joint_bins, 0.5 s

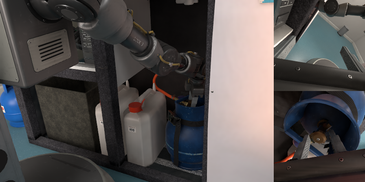R joints 49 3 24 27 2 -66 40, 697 -306 324, 20 21 -96, -85 -45 -28, 46. L joints 41 65 -67 124 -20 24 -104, 381 147 611, 4 -98 -20, -91 -12 40, 110. Torso joints 380. Camera -369 -629 889, 79 46 -41, 47 -88 -7

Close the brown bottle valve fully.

128 128 129 128 129 129 130 0 128 128 128 128 128 128 128 255 128
